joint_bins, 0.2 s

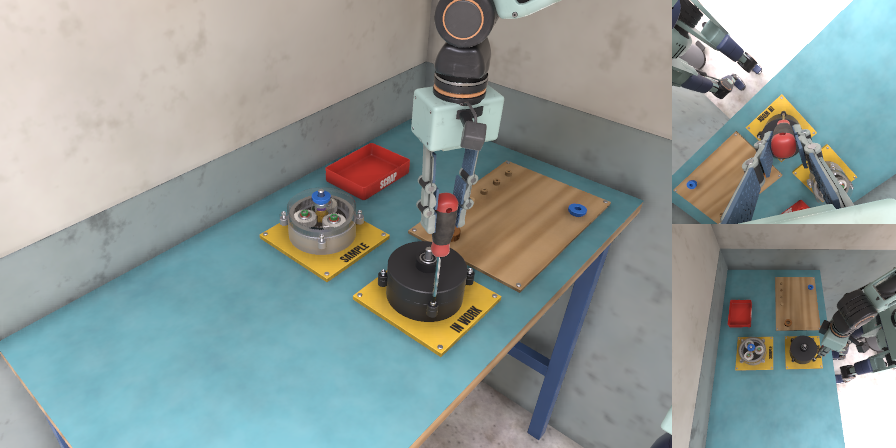R joints -7 14 14 108 -4 58 -131, 444 139 1096, 0 0 -100, 46 89 0, 32. Torso joints 417. Base. Camera 83 720 1583, 56 -57 -60, -72 -70 -1

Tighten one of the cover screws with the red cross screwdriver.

123 129 122 129 129 126 167 0 128 128 128 128
